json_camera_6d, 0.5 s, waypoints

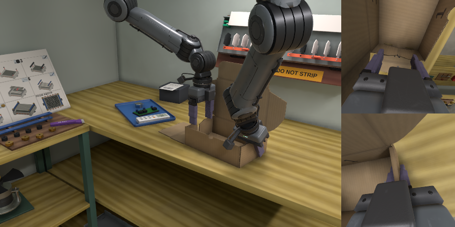R 287 123 1063, 39 66 65, 69 26 -68, 13. L 112 16 1179, 0 93 35, -72 25 -65, 77. Base. Camera 512, 0 -94 -35
{"right": {"position": [0.287, 0.123, 1.063], "rotation": [0.612, -0.709, 0.350, 0.689, 0.262, -0.676], "gripper": 0.013}, "left": {"position": [0.112, 0.016, 1.179], "rotation": [0.696, 0.252, -0.672, -0.718, 0.250, -0.650], "gripper": 0.077}, "base": [0.000, 0.000, 0.000]}

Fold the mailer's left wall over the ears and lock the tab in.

{"right": {"position": [0.289, 0.129, 1.064], "rotation": [0.606, -0.721, 0.337, 0.689, 0.263, -0.675], "gripper": 0.009}, "left": {"position": [0.097, -0.012, 1.185], "rotation": [0.868, 0.177, -0.463, -0.496, 0.302, -0.814], "gripper": 0.022}, "base": [0.000, 0.000, 0.000]}
